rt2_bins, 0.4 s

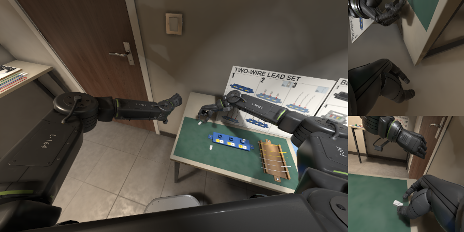R 516 -212 26, -34 35 -87, 69 72 3, 10, tips 12 24 105, 13 55 105, 5 37 62, -8 34 56, -18 33 50. L 648 -65 72, 87 15 -47, -19 98 -4, 8, tips 13 -24 104, 13 -53 105, 5 -37 62, -8 -34 55, -18 -33 50. Base. Camera 131 -10 554, 63 -7 -77, -11 -99 0

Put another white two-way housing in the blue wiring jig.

0 126 131 123 128 128 128 223 128 128 128 128 128 128 128 128 128 128 128 128 128 128 128 128 128 128 128 128 128 228 128 128 128 128 128 128 128 128 128 128 128 128 128 128 128 128 128 128
